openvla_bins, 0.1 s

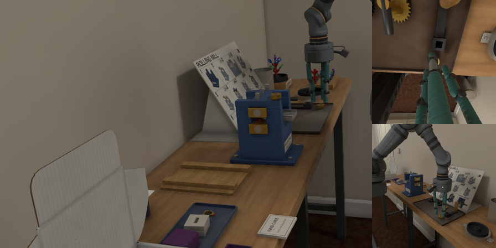R 492 -96 1772, 11 95 28, -43 -21 88, 37. Base. Camera 511, -12 -95 -28

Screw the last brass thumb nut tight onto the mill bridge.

128 130 128 128 127 128 73 128 128 128
